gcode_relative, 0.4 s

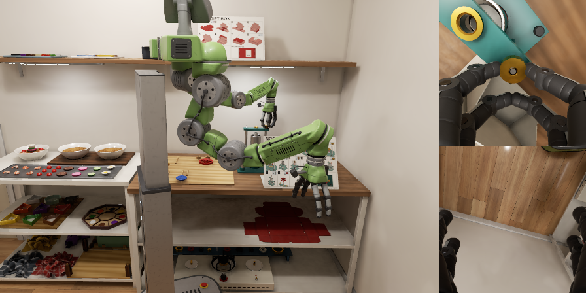R 379 -422 1014, 0 0 -100, 0 100 0, 126, tips 18 -74 147, 18 74 147, -18 74 147, -18 -74 147. L 650 436 1072, 0 1 -100, 89 46 1, 21, tips 18 18 145, 18 -18 146, -18 -5 141, -18 5 141. Base. Camera -233 -1230 1522, 31 90 -30, 95 -32 1

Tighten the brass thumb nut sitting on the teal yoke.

T2 G91 G1 X-14.6 Y0.5 Z0.3 A-0.3 B0.5 C-48.6 S5.8
